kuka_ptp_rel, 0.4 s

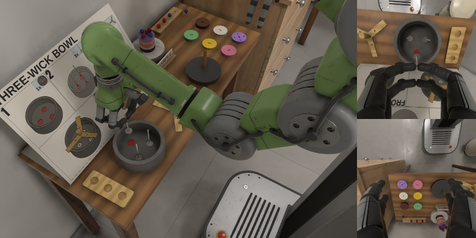R joints 27 -40 62 95 108 161 -8, 328 -322 217, 0 0 -100, 0 100 0, 126, tips 18 -74 147, 18 74 147, -18 74 147, -18 -74 147. L joints -1 6 20 81 128 137 41, 505 192 130, 0 1 -100, -3 100 1, 0, tips 18 8 131, 18 -8 131, -18 -7 130, -18 7 130. Torso joints 845. Base. Camera 146 521 793, 28 -50 -82, -86 -51 1

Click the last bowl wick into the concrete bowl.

R: PTP_REL {A1 0.05, A2 0.06, A3 -0.02, A4 -0.06, A5 0.02, A6 -0.01, A7 -0.03}
L: PTP_REL {A1 -0.19, A2 0.53, A3 -1.66, A4 -0.58, A5 2.08, A6 -3.06, A7 2.28}
L: GRIP(0.0)
